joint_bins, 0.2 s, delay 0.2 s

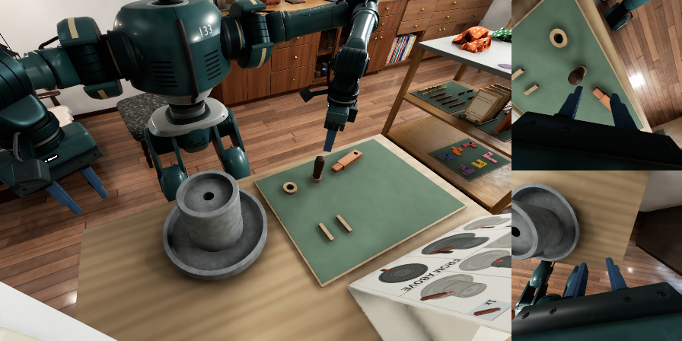R joints 100 60 -83 111 -78 101 -148, 413 -264 219, 1 3 -100, 35 -93 -3, 34. L joints 120 67 -123 120 -82 80 94, 380 297 125, -1 -1 -100, -71 71 0, 51. Torso joints 347. Base. Camera 772 -113 535, -65 30 -70, 43 90 -2

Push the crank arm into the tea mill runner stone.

129 134 129 129 129 131 128 78 122 141 125 122 120 125 163 117 128 128 128 128
